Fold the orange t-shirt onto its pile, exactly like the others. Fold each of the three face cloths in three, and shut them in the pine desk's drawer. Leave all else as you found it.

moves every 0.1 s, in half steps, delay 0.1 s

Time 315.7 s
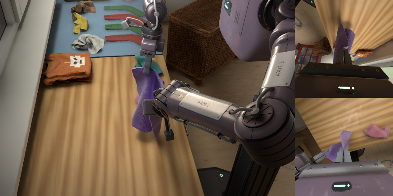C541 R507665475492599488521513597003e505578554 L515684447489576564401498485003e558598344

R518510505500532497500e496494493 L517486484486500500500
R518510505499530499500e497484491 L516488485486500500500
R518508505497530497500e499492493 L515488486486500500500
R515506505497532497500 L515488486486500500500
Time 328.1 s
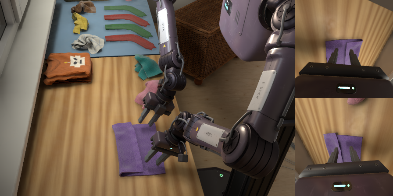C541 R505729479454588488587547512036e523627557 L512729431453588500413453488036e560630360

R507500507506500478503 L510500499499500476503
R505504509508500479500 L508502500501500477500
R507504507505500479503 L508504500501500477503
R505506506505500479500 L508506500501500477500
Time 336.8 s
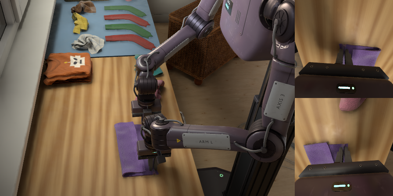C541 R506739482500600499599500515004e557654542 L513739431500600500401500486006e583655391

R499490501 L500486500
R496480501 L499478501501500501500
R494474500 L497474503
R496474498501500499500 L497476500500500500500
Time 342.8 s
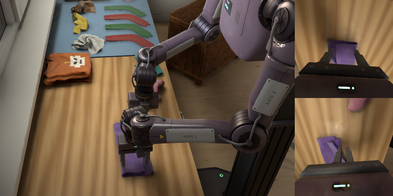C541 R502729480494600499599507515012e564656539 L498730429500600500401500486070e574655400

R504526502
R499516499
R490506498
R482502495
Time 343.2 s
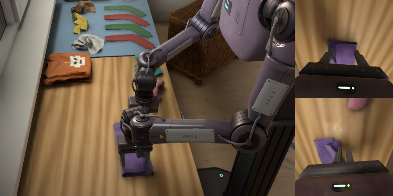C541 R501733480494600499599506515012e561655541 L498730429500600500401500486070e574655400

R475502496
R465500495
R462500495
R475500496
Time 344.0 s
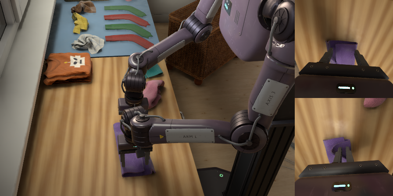C541 R492734479494600499599506515012e555654537 L498730429500600500401500486070e574655400

R501504499
R500508500
R501508501
R503506500
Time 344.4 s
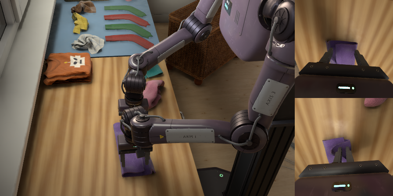C541 R492736479494600499599506515012e555654537 L498730429500600500401500486070e574655400

hold
hold
R500500500
R500502500500500500507
R497502500
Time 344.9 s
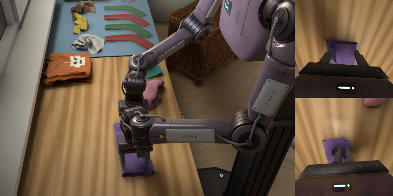C541 R492736479494600499599506515012e554654537 L498730429500600500401500486070e574655400

R494500500500500500514
R493498498
R493498498499500501507
R494500500
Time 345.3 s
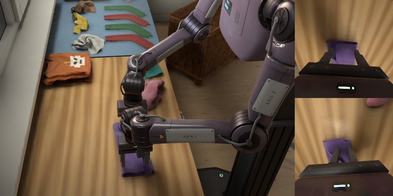C541 R491736478494600499599506515032e553654536 L498730429500600500401500486070e574655400

R494502500500500500508
R493504498
R493504498501500501507
R493502498
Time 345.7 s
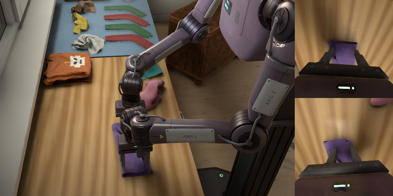C541 R489737478494600499599507514047e551654535 L498730429500600500401500486070e574655400

R494502500500500500507
R494500500
R494500500500500500508
R493502498
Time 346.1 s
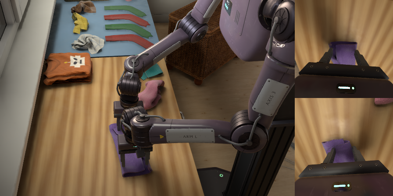C541 R487737478493600499599507514055e550653535 L498730429500600500401500486070e574655400

R493502498
hold
R500502500
hold
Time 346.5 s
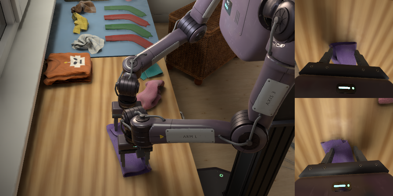C541 R486738478493600499599507515062e549653534 L498730429500600500401500486070e574655400

R501502501
hold
hold
L508488503500500506489
R501502501 L518480508500500508477
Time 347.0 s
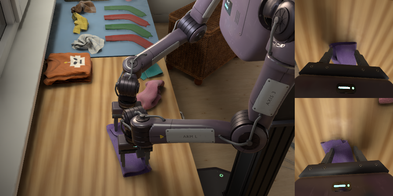C541 R486738478493600499599507515062e549653534 L498729429499600500401499486070e575656399

L525480509500500508500
R501504501 L528486509498498507467
L532492511500498506500
R501502501 L538498511500500503478
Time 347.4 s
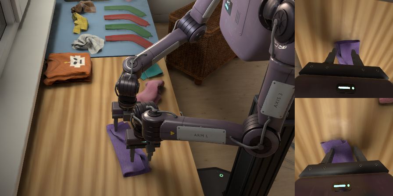C541 R486738478493600499599507515062e549653534 L503726431494600499401494485042e581656397

L545502513
L551504513500500500490
R501504501 L549506514
L541508511500500500495
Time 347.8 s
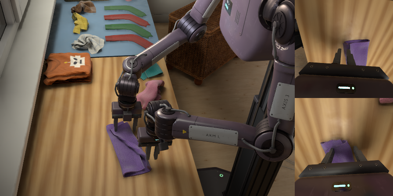C541 R486738478493600499599507515062e549653534 L513727434493600499401493485017e588656393

L528512509
L514518506
L506530503
L501538501
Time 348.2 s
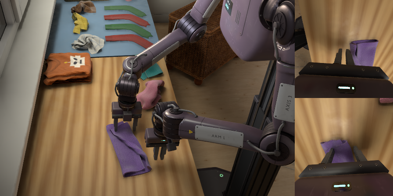C541 R486738478493600499599507515062e549653534 L518730435493600499401493485012e591655389

L501530501
L499516501
L490506498
L479498498
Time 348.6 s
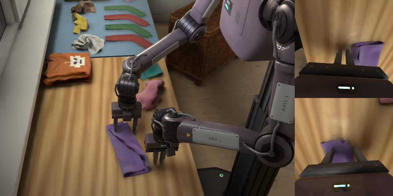C541 R486738478493600499599508515062e549653534 L518736435493600499401493485012e588654387

L472496496
L469496496
L472496496
L475494496
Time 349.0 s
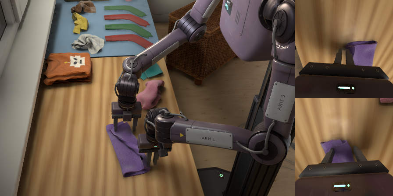C541 R486738478493600499599508515062e549653534 L511735435493600499401493486012e584654389

L475492496
L475492496
L484496498
hold
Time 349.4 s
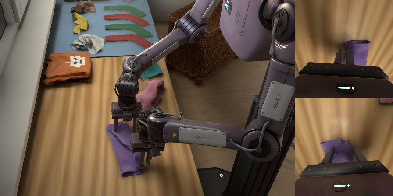C541 R486738478493600499599508515062e549653534 L506734434493600499401493485012e580655391

R504502502
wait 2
L497502500
R504504502 L493504498
L490504498
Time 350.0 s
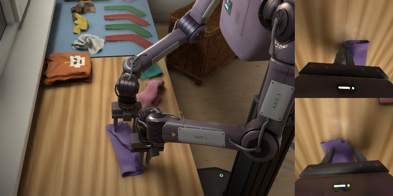C541 R486738478493600499599508514062e549653534 L505734434493600499401493485012e580655392

L493504498
L497504500
L500504500
hold
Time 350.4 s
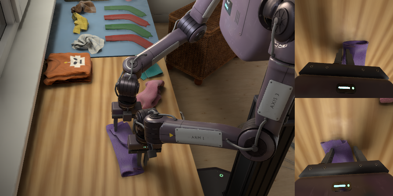C541 R486738478492600499599508514062e549653534 L503736433493600499401493485012e578655392

hold
hold
L501502501
hold
hold
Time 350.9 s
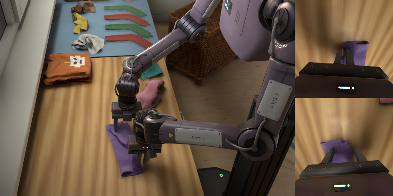C541 R486738478492600499599508514063e549653534 L503736433493600499401493485012e578654392

L501500499
hold
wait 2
L500486500
L500474500
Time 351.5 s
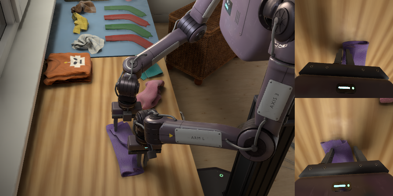C541 R486738478492600499599508514063e549653534 L503736433493600499401493485012e578654392

R504504502 L501472501
L503474500
L501480501
L503486503
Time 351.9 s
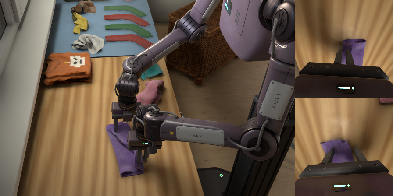C541 R486738478492600499599508514063e549653534 L503730433493600499401493485012e579655393

L514492509
L528494515
L536496521
L536498524
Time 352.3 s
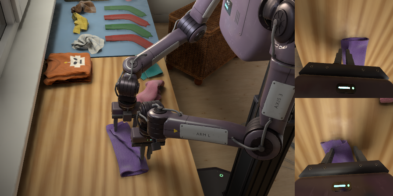C541 R486738478492600499599508514063e549653534 L508728436493600499401493485012e583656394

L526504519
L514510512
L507518507
L504522504
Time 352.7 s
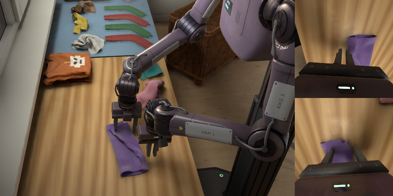C541 R486738478492600499599508514062e549653534 L512730439493600499401493485012e585656393

L503514503
L501502501
hold
hold
L500510508
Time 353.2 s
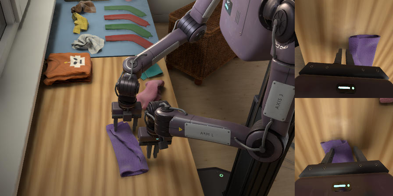C541 R486738478492600499599508514063e549653534 L512733440493600499401493485012e584655392

L499520517
R503506503 L498518518
L498514516
R504504502 L498510510500502500500
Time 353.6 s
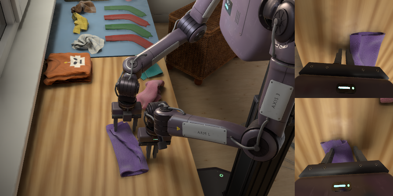C541 R486738478492600499599508515062e549653534 L512736443493600499401493485012e581655392

L500508506
L493502504
L487498501
L483494497
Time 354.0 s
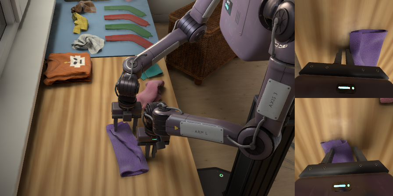C541 R486738478492600499599508514062e549653534 L510738444493600499401493486012e579655393

L480494497
L483492497
L486490497
L487486498
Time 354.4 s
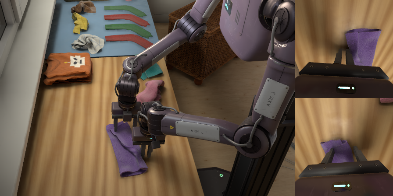C541 R486738478492600499599508514062e549653534 L506736443493600499401493486012e577655395

L487486498
L487486498
L487486498
L487488498
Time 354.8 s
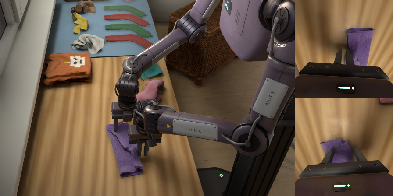C541 R486738478492600499599508514062e549653534 L503733443493600499401493486012e576655396

L487490498
L486494497
L484496498
L483498497
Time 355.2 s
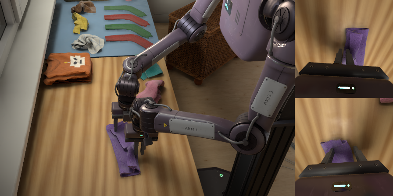C541 R486738478492600499599508514062e549653534 L500732442493600499401493486012e574655397

L482500495
L482502495
L482504495
L480506494
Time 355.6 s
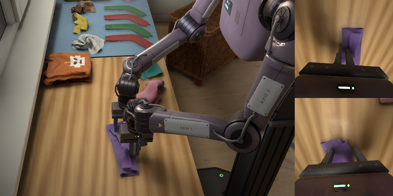C541 R486738478492600499599508514062e549653534 L496732442493600499401493486012e571655398

L482508492
L487504495
hold
L503500500
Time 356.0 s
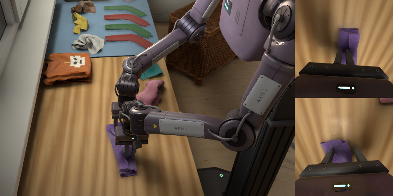C541 R486738478492600499599508514062e549653534 L492734441493600499401493486012e567654399

hold
hold
hold
L503500492498496507500
L505500485497494514500
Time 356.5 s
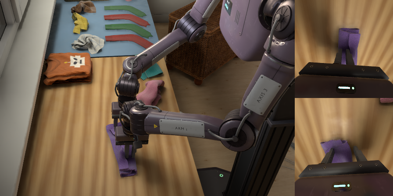C541 R486738478492600499599508514062e549653534 L492734441493600499401493486012e567654399

R504502502 L508500482497492517500
L508500485497492517500
L508500485497494517500
R504506502 L508500485497494517500
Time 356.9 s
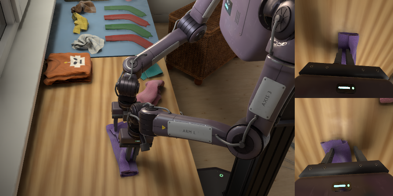C541 R486738478492600499599508514063e549653534 L494734437480598495404480481012e572652388

R504504502 L508500485497492517500
L506498486498494516500
L505498490498496510500
hold
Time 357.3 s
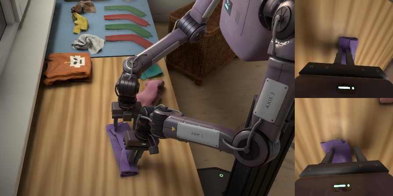C541 R486738478492600499599508514063e549653534 L495734434470595493408469477012e573650382

hold
hold
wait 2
L501502501
L500506500
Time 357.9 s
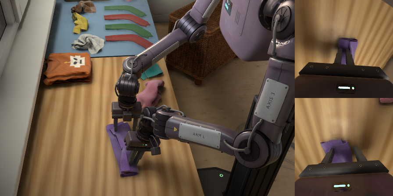C541 R486738478492600499599508514062e549653534 L495734433469595492408468476012e573650381

L500510500
L501508501
L501506501
L501504499
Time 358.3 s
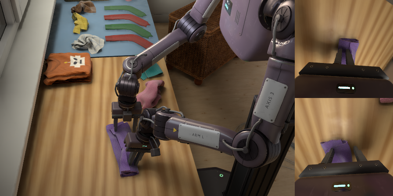C541 R486738478492600499599508514062e549653534 L495736433469595492408468476012e573650381

L503504500
hold
hold
L500500500
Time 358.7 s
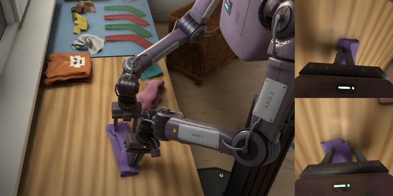C541 R486738478492600499599508514063e549653534 L495737433469595492408468476012e573650381

L500502500
hold
hold
L500502500
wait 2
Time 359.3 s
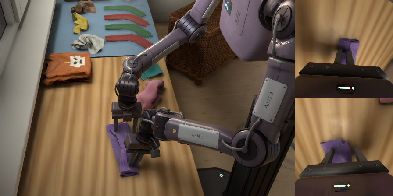C541 R486738478492600499599508514063e549653534 L495737433469595492408468476012e572650382

hold
hold
L499500499502500496507
L496502498503502489500
L496502498505502485513
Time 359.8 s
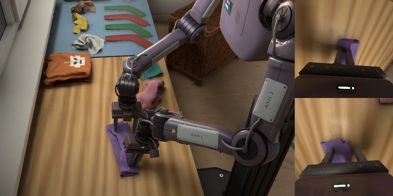C541 R486738478492600499599508514063e549653534 L494737433471595493407470476012e572650382

L494500500505500485500
L493500498503500489519
L493500498502500490500
L494500497502500493506
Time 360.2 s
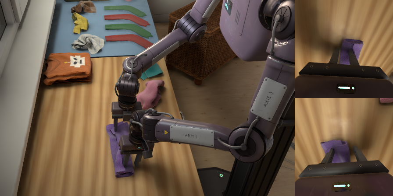C541 R486738478492600499599508514062e549653534 L493737433482598496405481476030e571652389

L493502498502500493500
L493500498502500493507
L494500500
L494502497502500496506
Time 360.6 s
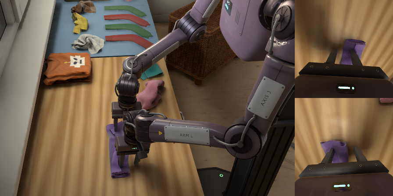C541 R486738478492600499599508514062e549653534 L491737433486599497404486476043e569653391

R504504502 L494500497502500496500
L493500498500498497506
L494502497500498497500
L494502497500500497506
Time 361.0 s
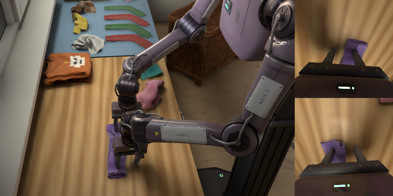C541 R486738478492600499599508514063e549653534 L490738432488599497404488476055e568653393

L494502497500500497500
L494500497500500497507
L496500498500500497500
L494502497500500497506
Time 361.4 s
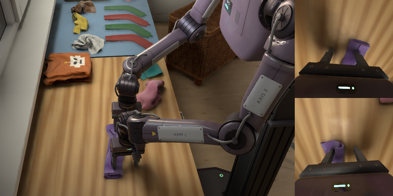C541 R486738478492600499599508514063e549653534 L488737432490600498403490476068e566652395

L494502497
L494500497501500499500
hold
hold
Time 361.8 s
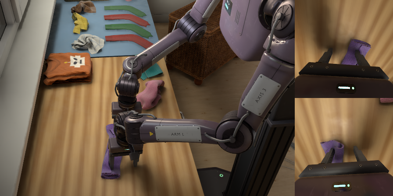C541 R486738478492600498599508514063e549653534 L487737432491600498403491476073e564652395

hold
L504502499501498499500
L511502500506498500500
L518502502510500502500
L521502502511502500500
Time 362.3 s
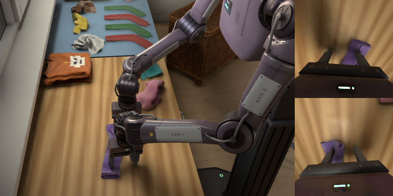C541 R486738478492600498599508514062e549653534 L488737432491600500403492475074e565652395

L521504502511500500500
L520504503513500502500
L523504504511502500500
L521502502511502500500
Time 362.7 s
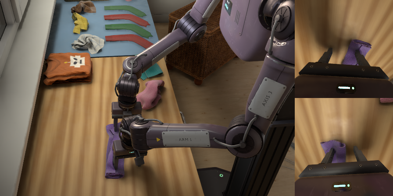C541 R486738478492600499599508514062e549653534 L491738432489599509403492475074e570653393

L521504505511500500500
L521504505513500499500
L523504504513500499500
L523504504511500500500
